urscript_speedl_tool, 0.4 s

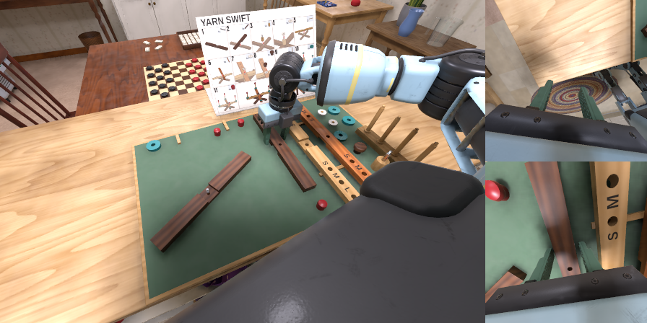R 101 438 445, -1 100 0, 93 1 38, 49. L -451 239 -6, 0 100 0, 99 0 -16, 50. Base. Head -30 51. Camera 1264, 0 78 62, 100 0 0

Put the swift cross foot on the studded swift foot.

speedl(in_tool([0.000, 0.000, 0.000, -0.01, 0.01, 0.00]), a=5) # right
rq_move(234) # right
speedl(in_tool([0.000, 0.000, 0.000, 0.00, 0.00, 0.00]), a=5) # left
rq_move(138) # left
set_base([0.000, 0.000, 0.000])
set_head([0.00, 0.00])
